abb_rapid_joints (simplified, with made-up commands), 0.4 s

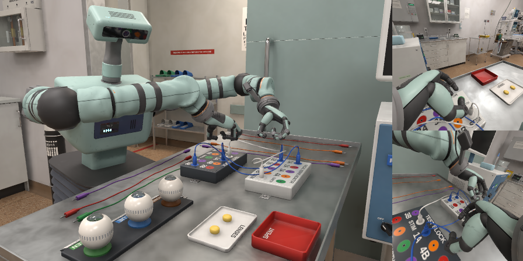R joints 103 38 -70 97 -108 56 -140, 493 127 977, -32 39 -87, 78 63 0, 21, tips 14 16 90, 14 62 91, 5 37 62. L joints 88 79 -66 106 94 -43 87, 614 170 994, 7 -68 -73, -99 -11 1, 10, tips 14 -23 91, 15 -56 91, 6 -37 62. Torso joints 158. Base. Camera 1063 -518 1194, -71 67 -21, 69 73 0
T_ROB_R: MoveAbsJ [103.0,38.0,-69.9,96.7,-108.0,55.7,-139.8], v10, fine, tool0;
T_ROB_R: g_MoveTo 20.7;
T_ROB_R: Set_thumb [13.7,16.1,90.2];
T_ROB_R: Set_index [13.6,62.3,91.3];
T_ROB_R: Set_middle [5.3,36.5,62.4];
T_ROB_L: MoveAbsJ [87.9,79.4,-66.1,105.5,94.3,-42.7,86.5], v10, fine, tool0;
T_ROB_L: g_MoveTo 10.3;
T_ROB_L: Set_thumb [14.3,-23.5,90.6];
T_ROB_L: Set_index [14.5,-56.0,91.4];
T_ROB_L: Set_middle [5.6,-36.8,62.1];
Set_torso [157.9];
Set_base [0.0,0.0,0.0];

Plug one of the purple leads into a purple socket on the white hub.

T_ROB_R: MoveAbsJ [105.4,39.4,-68.2,95.0,-103.9,58.5,-143.7], v80, fine, tool0;
T_ROB_R: g_MoveTo 21.0;
T_ROB_R: Set_thumb [14.0,15.3,90.3];
T_ROB_R: Set_index [13.2,62.3,91.2];
T_ROB_R: Set_middle [5.4,36.5,62.5];
T_ROB_L: g_MoveTo 10.2;
T_ROB_L: Set_thumb [14.6,-23.5,90.7];
T_ROB_L: Set_index [14.5,-56.1,91.4];
T_ROB_L: Set_middle [5.6,-36.8,62.2];
Set_base [0.0,-0.1,0.0];
